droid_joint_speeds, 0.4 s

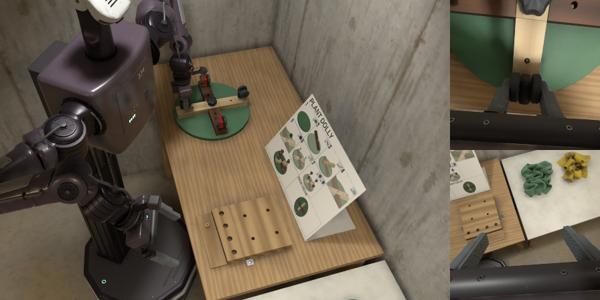R joints 80 113 -53 143 -62 14 -72, 389 -316 443, 60 24 -76, 40 -91 3, 110. L joints 48 116 -128 131 -12 -24 -63, 70 400 82, 3 3 -100, 62 -78 -1, 38. Torso joints 872. Base. Camera 650 -731 1393, -20 58 -79, 93 37 3

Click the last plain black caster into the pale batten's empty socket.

[0.00, 0.02, -0.02, 0.00, 0.02, 0.00, -0.02, 0.00, -0.06, 0.17, 0.13, 0.11, -0.11, 0.03, -0.03, 0.99, 0.002, 0.000, 0.000, 0.000]
